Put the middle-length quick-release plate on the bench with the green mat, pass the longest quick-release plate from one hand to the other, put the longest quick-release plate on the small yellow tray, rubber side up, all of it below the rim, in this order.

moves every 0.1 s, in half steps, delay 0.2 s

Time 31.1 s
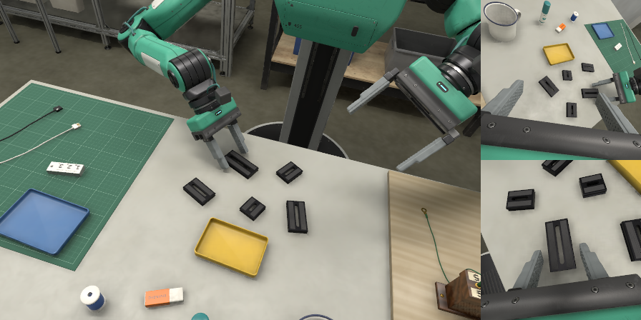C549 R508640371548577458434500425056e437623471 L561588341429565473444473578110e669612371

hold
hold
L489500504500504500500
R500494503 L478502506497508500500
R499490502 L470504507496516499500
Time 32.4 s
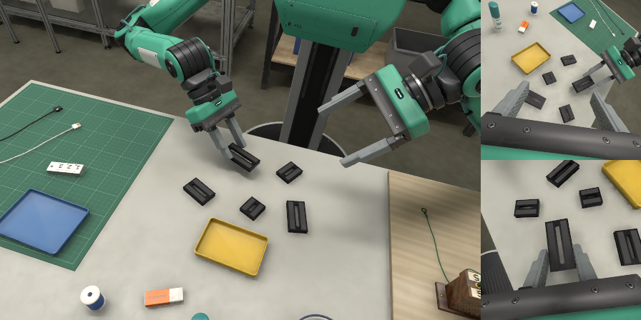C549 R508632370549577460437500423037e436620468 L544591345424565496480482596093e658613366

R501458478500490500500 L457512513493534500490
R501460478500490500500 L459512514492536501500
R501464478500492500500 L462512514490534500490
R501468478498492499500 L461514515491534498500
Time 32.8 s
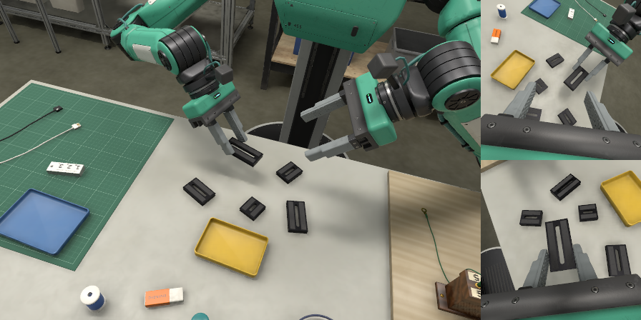C549 R508623365552577464443500418037e436617461 L535593347425566512505488599074e649613363

R502472481498492499500 L461514515491536498492
R499482484 L462518514491534498500
R501484488499498502500 L465518513491532498500
R502490491 L469520514493530500500
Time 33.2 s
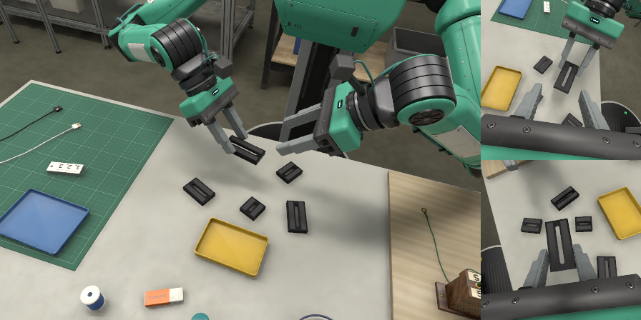C549 R508618361554577466447500415037e437613454 L527596350430567525528494596056e639611361

R501492496 L476520512493524500500
L483518509496516499500
L488516509497508500500
R502498501
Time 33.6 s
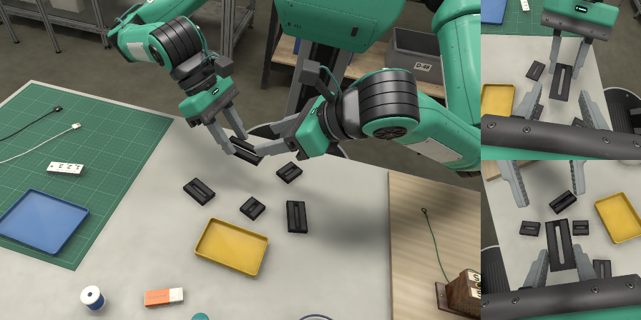C549 R508616359554577467448500415037e438612452 L520601352437569535548499588056e630610360

hold
L502498501500500500500
hold
hold
L498504506e491508505
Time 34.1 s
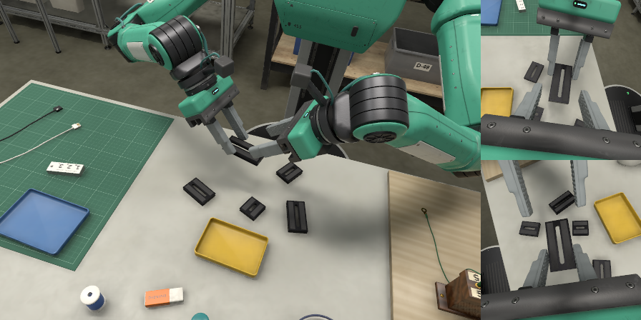C549 R508616359554577467448499415037e438612452 L518603353439570537551500586056e629611360

L493514510
L487526513
L485534513
L489534511
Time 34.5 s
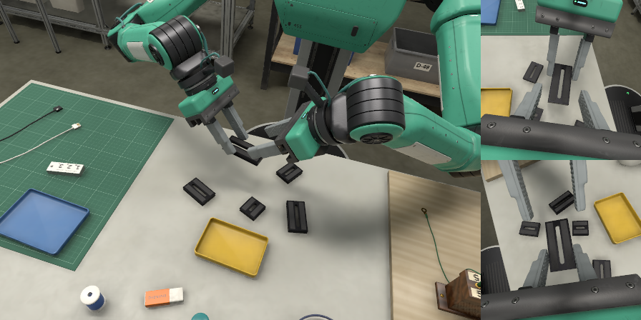C549 R508616359554577467448499415037e438612452 L517605353439570537551500586056e628612361

L494526508
L499518504
L500510503
L502504501
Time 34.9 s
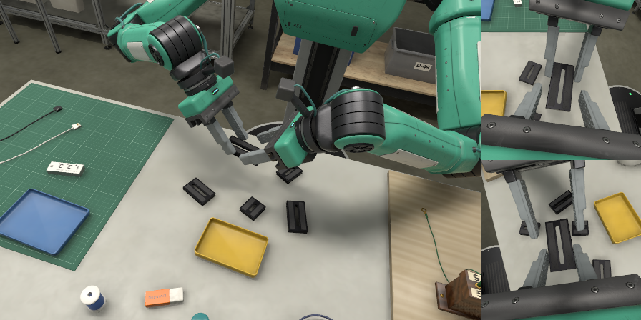C549 R508616359554577467448499415037e438612452 L514612355439570537551500586056e627615363

hold
L502498501497502500468
hold
L502498501500500500500
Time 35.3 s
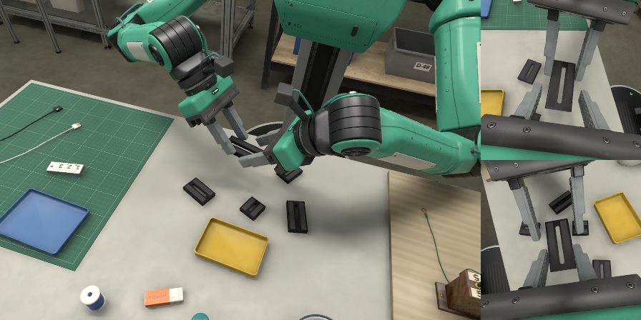C549 R508616359554577467448499415037e438612452 L514614356439570537551500586056e627616364

R502498501501498498500
R502498501 L502498501
hold
hold
